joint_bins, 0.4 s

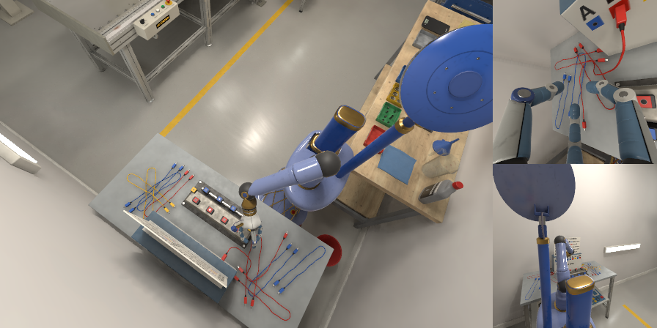R joints -4 21 -41 113 72 66 59, 544 -80 236, 54 51 -66, -47 -47 -75, 40, tips 0 -28 146, 24 14 146, -24 14 146. Torso joints 560. Base. Camera 660 -134 1315, -35 -15 -92, -54 84 7

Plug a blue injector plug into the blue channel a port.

123 133 142 110 86 162 97 72 128 128 128 128 128 128 128 128 128 128 128 128 128
